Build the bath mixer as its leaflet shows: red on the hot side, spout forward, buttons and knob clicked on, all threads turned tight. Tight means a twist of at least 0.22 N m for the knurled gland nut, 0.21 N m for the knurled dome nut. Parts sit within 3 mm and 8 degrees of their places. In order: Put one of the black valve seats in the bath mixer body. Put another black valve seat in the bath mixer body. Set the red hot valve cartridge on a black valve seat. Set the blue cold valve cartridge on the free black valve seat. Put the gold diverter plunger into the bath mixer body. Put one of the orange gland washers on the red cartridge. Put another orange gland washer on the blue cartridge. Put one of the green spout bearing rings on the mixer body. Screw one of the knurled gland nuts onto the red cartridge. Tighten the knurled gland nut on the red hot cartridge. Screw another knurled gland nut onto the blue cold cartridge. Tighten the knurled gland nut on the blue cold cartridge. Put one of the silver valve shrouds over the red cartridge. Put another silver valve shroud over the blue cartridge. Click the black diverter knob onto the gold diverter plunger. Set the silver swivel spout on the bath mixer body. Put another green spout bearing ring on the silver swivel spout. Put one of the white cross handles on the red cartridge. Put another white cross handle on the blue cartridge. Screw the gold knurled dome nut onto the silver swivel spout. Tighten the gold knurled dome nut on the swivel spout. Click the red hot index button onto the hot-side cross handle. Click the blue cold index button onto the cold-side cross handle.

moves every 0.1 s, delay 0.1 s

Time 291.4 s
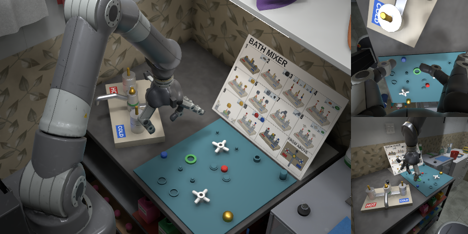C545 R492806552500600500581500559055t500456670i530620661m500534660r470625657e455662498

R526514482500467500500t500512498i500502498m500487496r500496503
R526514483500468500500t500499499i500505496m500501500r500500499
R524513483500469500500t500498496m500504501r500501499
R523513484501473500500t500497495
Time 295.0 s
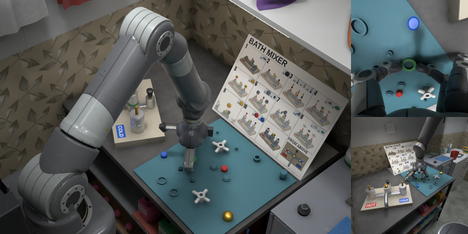C545 R513831538500600500514500599029t500472658i530619662m500524660r470625657e484677496

Rt500499499i500505495m500498499r500499501
Rt500501498i500502498m500496497r500493506
Ri500499501m500497498
R498494501t500504499i500498502m500496499r500492506
R496487504i500498502r500492506
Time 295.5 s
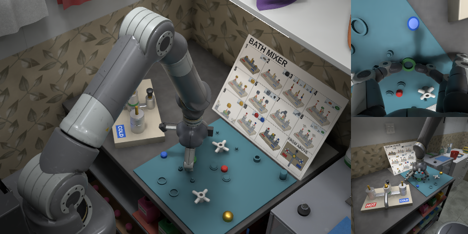C545 R513831538500600500514500599028t500471657i530616664m500522659r470619662e483676496

R488479513500502500500t500504499i500497502m500496499r500492506
R478473522500504500500t500504499i500495504m500494498r500492505e473485506
R471468531500506500500i500496503r500492505e467484508
R468467536499508500500t500504499i500498501r500492505e467486507
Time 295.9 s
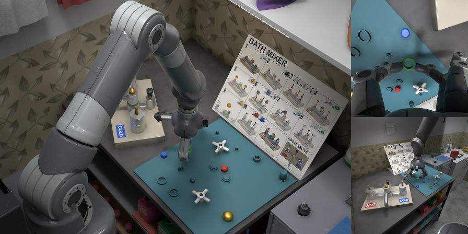C545 R507822544500600501517499599027t500472658i530611668m500522660r470610668e477672496

R467468538499510500500i500498501r500492505
R466469538500510500500r500492504
R464470539500510500500i500496503
R464472539500510500500i500494503r500496502
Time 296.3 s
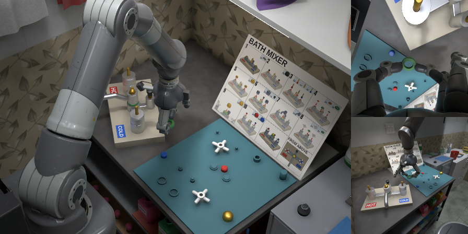C545 R493808560500600500531500595027t500472658i530608670m500522660r470600674e463667500

R463475540500509500500i500497502r500497501
R463478541500509500500
R464483540500509500500i500498501
R467490536500508501500i500499500
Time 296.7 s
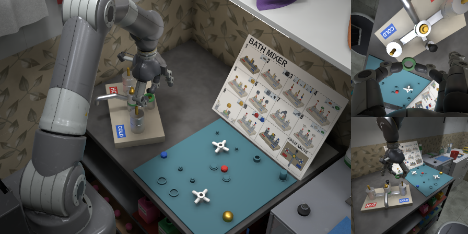C545 R476796578501600500545500589027t500472658i530605672m500522660r470595676e451667504

R474501529500506501500
R482510521500504500500i500498501
R490513511501502500500i500496502
R496510504
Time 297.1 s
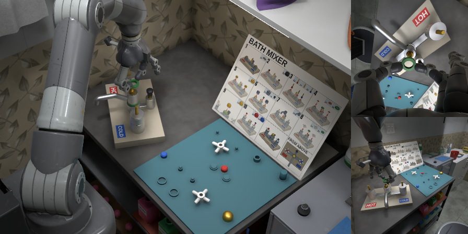C545 R464797592500600499554501584027t500472658i530602673m500522660r470595676e444675512

R500505500
Ri500497501
hold
Ri500497501
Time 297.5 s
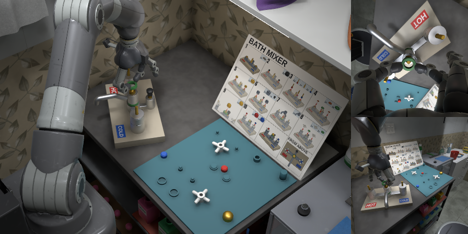C545 R464799593500600500554500584027t500472658i530598675m500522660r470595676e444676512

Ri500497501
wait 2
R500501499
R501503499
R501505499
R501506499
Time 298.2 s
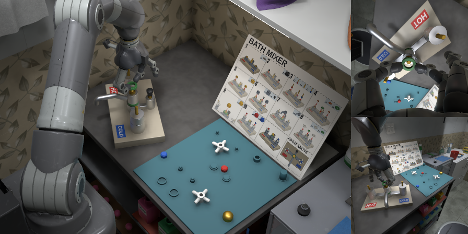C545 R464800593500600500554500584027t500472658i530595676m500522660r470595676e444676512

R500506499
R500505499
R500504500
R500505500
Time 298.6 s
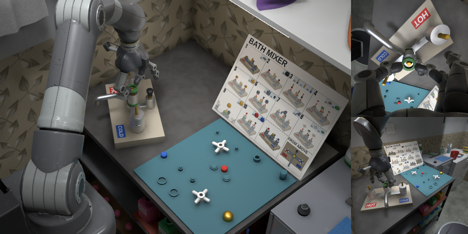C545 R464802592500600500554500584027t500472658i530595676m500522660r470595676e445677513

R500505500
R500505500
R500505500
R500506499
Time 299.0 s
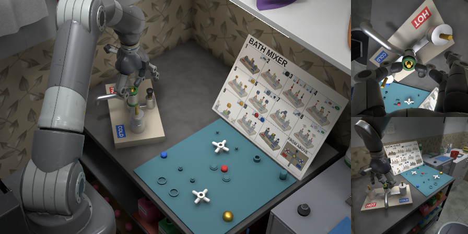C545 R464805592500600500554500584027t500472658i530595676m500522660r470595676e445678514

R501504500
hold
R500502499
hold
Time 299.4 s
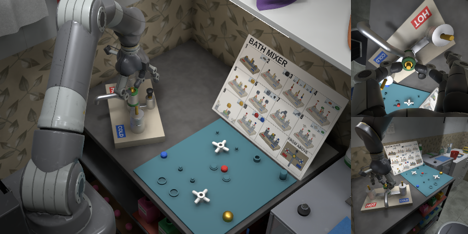C545 R464806592500600500554500584027t500472658i530595676m500522660r470595676e445679514

hold
R500500500
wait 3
Rt500503499m500497499
Rt500501500m500499500
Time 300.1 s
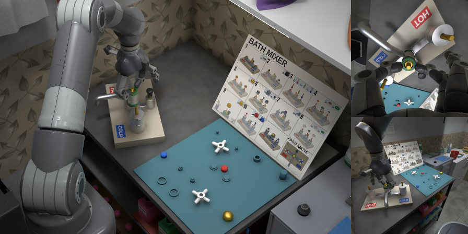C545 R464805592500600500554500584027t500472658i530595676m500522660r470595676e445679514

Rt500499500m500501500
Rt500497500m500503500
Rt500496500m500505500
Rt500493500i500506497m500508500r500505497
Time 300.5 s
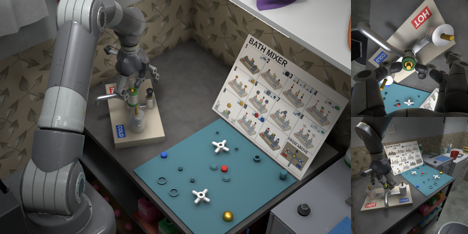C545 R464806592500600500554500584030t500470658i530595676m500524660r470595676e445679514

Ri500516492m500508500r500516492
Rt500497499i500517491r500517491
Ri500516490r500519488
Ri500514490r500514489
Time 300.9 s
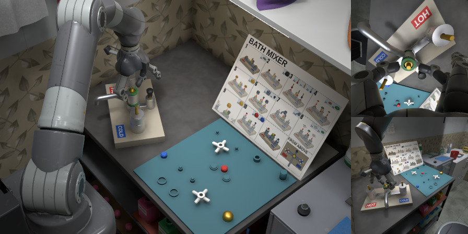C545 R464806592500600500554500584044t500465658i530610668m500532660r470611668e445679514

R500497500i500511491r500511491
R500489500i500507494
R501481499i500503497
R500473499i500505496
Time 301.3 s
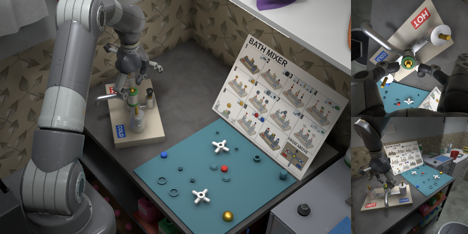C545 R464802593500600500554500584045t500465657i530621661m500532660r470623658e445678513

R500471500r500501499
R500479500i500503497
R500489500
R501495500
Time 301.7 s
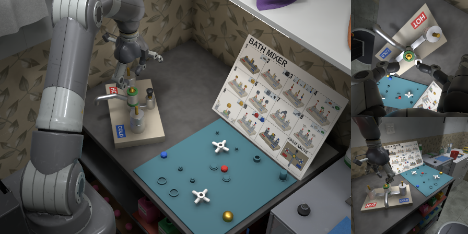C545 R464792592500600501554499584045t500465657i530624657m500532660r470624657e444672510

hold
hold
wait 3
R499500500
hold
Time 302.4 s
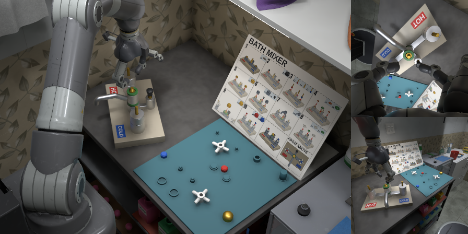C545 R464791592500600500554500584045t500465657i530625657m500532660r470625657e444672509

hold
hold
Rt500499502i500499501m500501502r500499501
Rt500490511i500493506m500510509r500493506
Rt500472519i500481514m500531518r500481514
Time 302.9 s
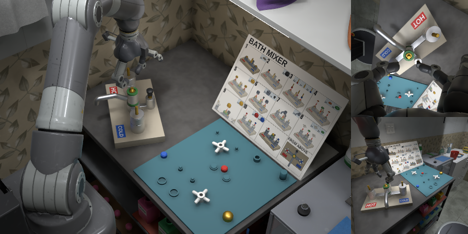C545 R464792592500600500554500584051t500462661i530623659m500536663r470623658e444672510

Rt500454517i500473517m500546516r500472518
Rt500455508i500474515m500539508r500474515
hold
Rt500486497m500511499
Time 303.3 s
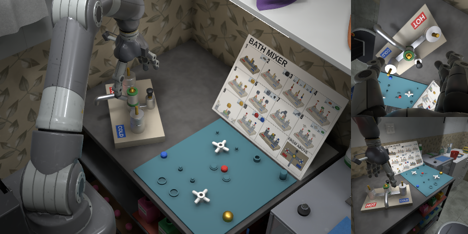C545 R464792592500600500554500584143t500416678i530596676m500582679r470595676e444672510

Ri500497501m500507499
Rm500504499
R501498498t500505499i500493500m500493500r500492500
R503494494t500512500i500488500m500488500r500487500
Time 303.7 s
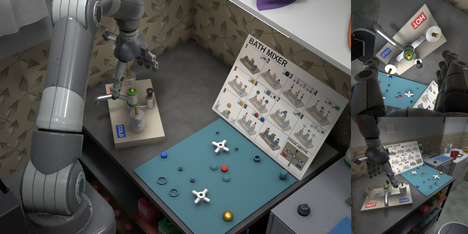C545 R464791592500600500554500584153t500409676i530590678m500590678r470591678e444672510

R509493485500499500500t500511500i500489500m500489500r500489500
R517496471500497500500t500509499i500490499m500490499r500490499
R525501460500495500500t500507499i500489499m500489499r500489499
R529505453500492500500t500506500i500489500m500489500r500489500
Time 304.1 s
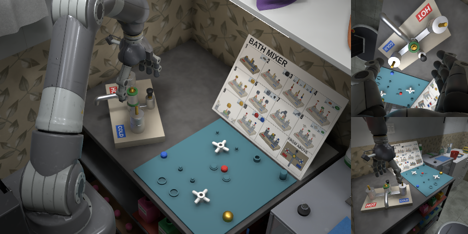C545 R469790583500600501551499586129t500422676i530574678m500574678r470574678e446667505

R530509450499489500500t500506500i500488500m500488500r500488500
R530512450499488500500t500507500i500488500m500487500r500488500
R530514450500488500500t500508500i500488500m500488500r500488500
R530514450499488500500t500509500i500488500m500488500r500488500
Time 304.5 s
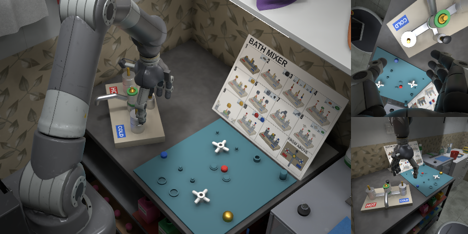C545 R482794561500600501536499593106t500429676i530559678m500558678r470559678e453659495

R530515450499488500500t500510500i500488500m500488500r500488500
R530516451500488500500t500510500i500488500m500488500r500488500
R529517451500488500500t500511500i500488500m500488500r500488500
R529517451499488500500t500511500i500488500m500488500r500488500
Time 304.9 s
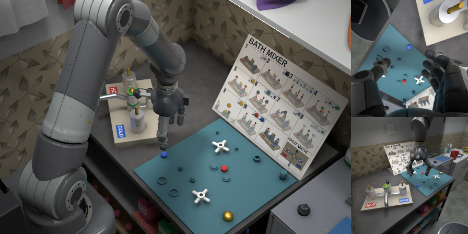C545 R496801539500600501517499599081t500440676i530545678m500544678r470545678e463655486

R529517452499487500500t500511500i500495500m500495500r500495500
R530518452500487500500t500511500i500495500m500495500r500495500
R529518452500488500500t500512500
R526518455500490500500t500512500i500497500m500498500
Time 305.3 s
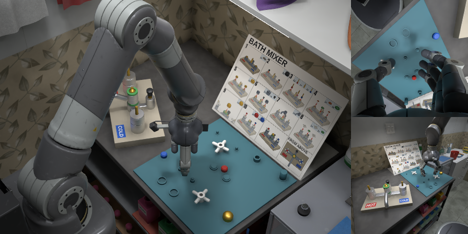C545 R510810515500600501495499600057t500454676i530536678m500535678r470535678e478656476

R523517461500492500500t500502499i500498500m500498500r500498500
R519514469499494499500t500502499i500499500m500499500r500499500
R514511477499497499500t500502500
R508508486t500506500i500498500m500499500r500498500
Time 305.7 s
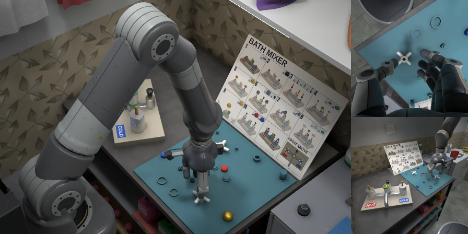C545 R518816501500600500485500599051t500459676i530534678m500533678r470534678e485658471

R505505493500499500500t500504500i500499500m500501500r500501500
R502503497i500499500m500499500r500499500
Rt500501500i500501500m500501500r500501500
hold
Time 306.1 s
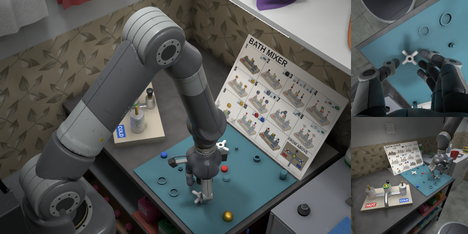C545 R520818498500600500484500599047t500463676i530533678m500533678r470534678e489660469

hold
hold
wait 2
R500504500
R500510501
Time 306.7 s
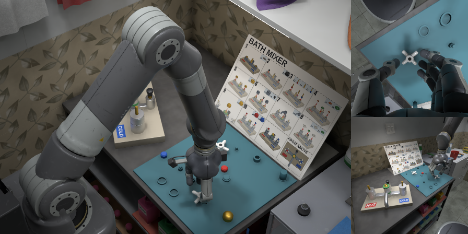C545 R520818498500600500484500599048t500463676i530534678m500534678r470534678e488660469

R500515501
R500517501
R500513501
R500508501
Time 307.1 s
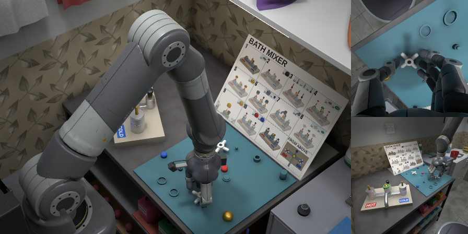C545 R520825499500600500485500599048t500463676i530534678m500534678r470534678e492665473

hold
hold
R500500499
hold
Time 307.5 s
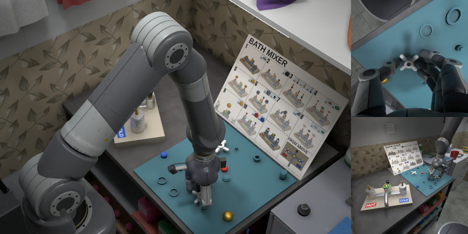C545 R520826499500600500484500599048t500463676i530534678m500534678r470534678e493666473

R500500500t500504500i500496500m500496500r500496500
Rt500512500i500488500m500488500r500488500
Rt500512500i500488500m500488500r500488500
Rt500512500i500488500m500488500r500488500
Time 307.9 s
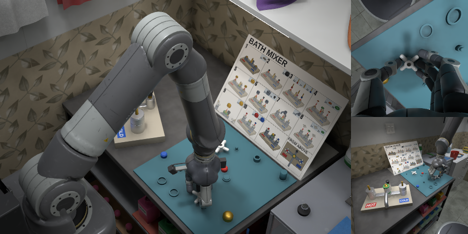C545 R520826499500600500484500599034t500470676i530527678m500527678r470527678e493666473

Rt500502500i500500499m500500499r500500499
Rt500503498i500499499m500501499r500500499
Rt500506497i500497498m500500499r500499499
Rt500508497i500494498m500498499r500496499
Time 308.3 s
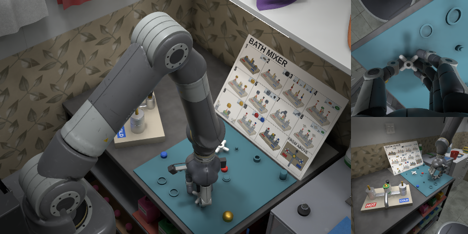C545 R520826499500600500484500599026t500474676i530525678m500523677r470524678e493666473

R500499500
R499493502t500508498i500493499m500497500r500495499
R496487506m500497500r500495499
R490480519500502500500i500493498
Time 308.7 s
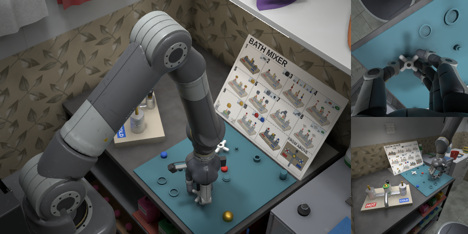C545 R519823500500600500484500599023t500475675i530524679m500521677r470523678e491664473

R483477534500503500500i500492498r500494499
R477477546500506500500
R473478552500509500500e466492524
R472479554499510500500e466496525
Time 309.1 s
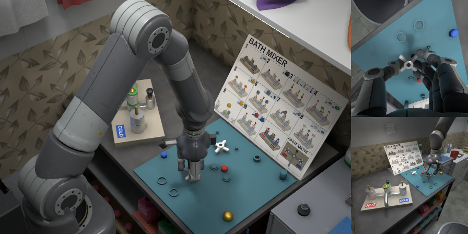C545 R511815516500600501492499600023t500475675i530524678m500520677r470522678e482660477

R472481555500511500500e470499523
R472482555500512500500e473501522
R472483556500511500500e475504521
R472484556500511500500
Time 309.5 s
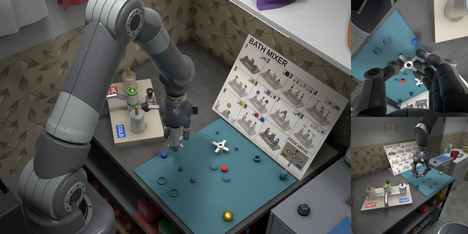C545 R499806540500600500509500600023t500475676i530524678m500520677r470522678e468658488

R471485556500512500500
R471486555501512500500
R472486555501511500500
R472486556500511500500
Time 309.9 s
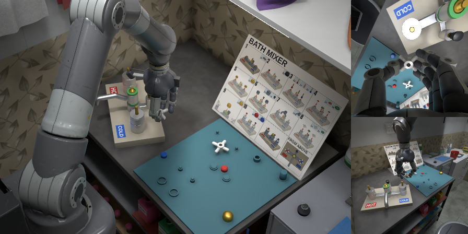C545 R486799565500600500528500596023t500475676i530524678m500520677r470522678e458663497

R472487556500511500500
R471488556501511500500
R471488556501512500500
R472489554501511500500
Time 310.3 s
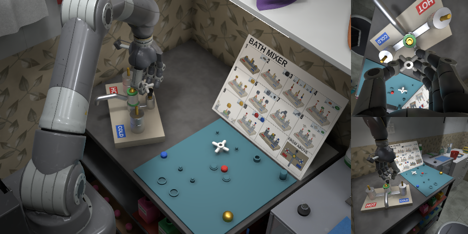C545 R473794590500600499544501590023t500475676i530524678m500520677r470522678e450672508

R474491551501509500500
R478493543501507500500
R483495533501504500500
R490498522
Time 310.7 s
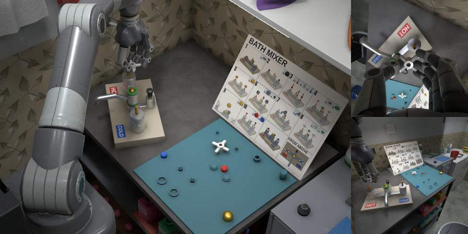C545 R463790611500600499556501583023t500475676i530524678m500520677r470522678e444687519

R494500513
R497500506
hold
hold
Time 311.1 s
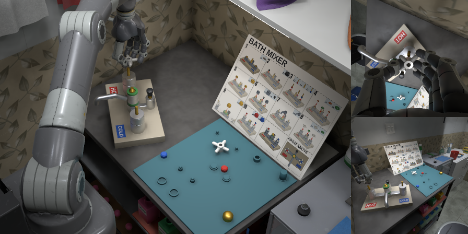C545 R460790616500600500556500583023t500475676i530524678m500520677r470522678e443695523

hold
hold
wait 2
R500501500
R499503501
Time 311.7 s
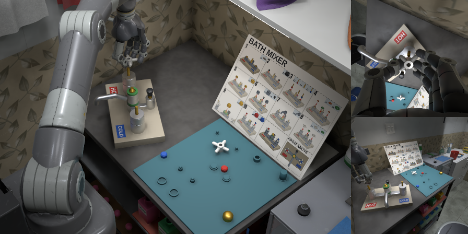C545 R460790616500600500556500583023t500475676i530524678m500520677r470522678e443695523

R498504502
R498504502
R498504502
R499504502
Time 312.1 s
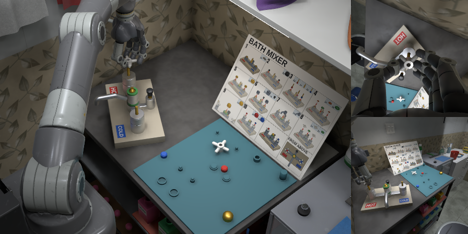C545 R459792617500600500556500583023t500475676i530524678m500520677r470522678e442696523

R500505501
R500506500
R500505499
R500505499
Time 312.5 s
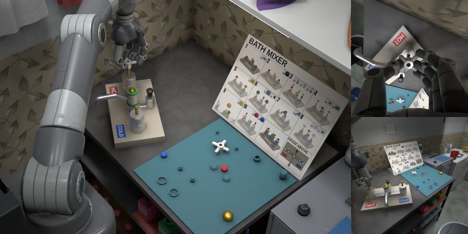C545 R459795618500600500556500583023t500475676i530524678m500520677r470522678e442698524

R500505500
hold
hold
hold
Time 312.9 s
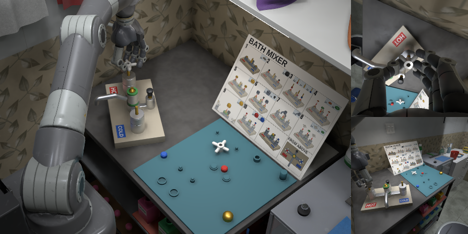C545 R459796617500600500556500583022t500475676i530523678m500520677r470522678e442699524

R501504500
R501509500
R500513500
R500515501m500497499r500497499
R500512501
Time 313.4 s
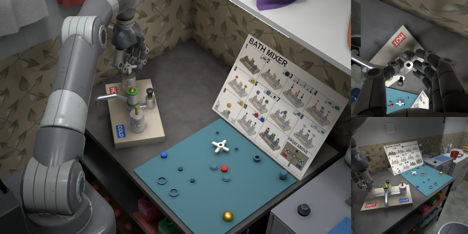C545 R459800617500600500556500583022t500474676i530523678m500520677r470522678e443701525

R501508501
hold
hold
R500500500
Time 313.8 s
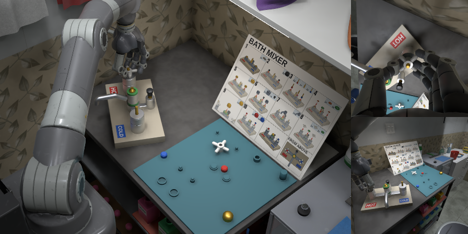C545 R459803617500600500556500583022t500474676i530523678m500519677r470521678e443702526

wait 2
Rt500507498i500495498m500499499r500498499
Rt500502500i500498500m500499500r500499500
Rt500499500i500501500m500501500r500501500
Rt500498500i500502500m500502500r500502500
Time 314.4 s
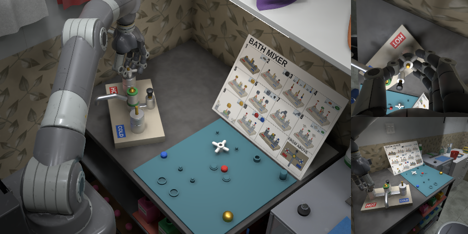C545 R459803617500600500556500583023t500473676i530523679m500520677r470522678e443702525

Rt500497500i500503500m500504500r500504500
Rt500496500i500504500m500505500r500505500
R500500500t500490500i500510500m500511501r500511500
Rt500492500i500508500m500510501r500509500
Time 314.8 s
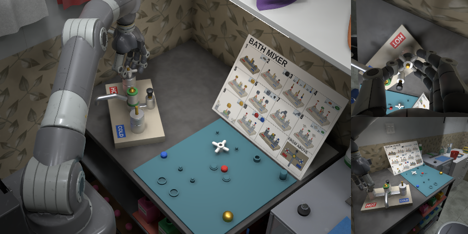C545 R459803618500600500556500583030t500470676i530526679m500523677r470525678e443702525

Rt500496500m500508501
Rr500502500
R500499500
R500493500
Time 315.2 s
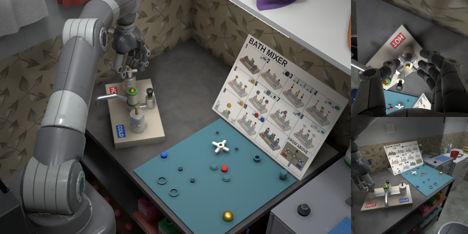C545 R459803618500600500556500583046t500464676i530534679m500533678r470534678e443702525

R502485498
R510480490500499500500
R521480482500497500500
R533486472500494500500
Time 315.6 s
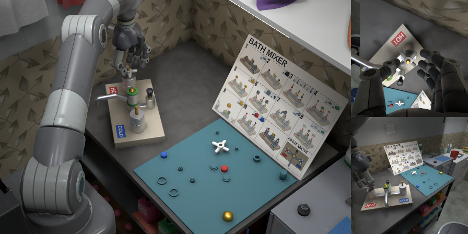C545 R462797615500600500555500584047t500464676i530534679m500534678r470534678e445694522

R541495464500491500500
R545502461500488500500
R546506461499486500500
R545510462499486500500
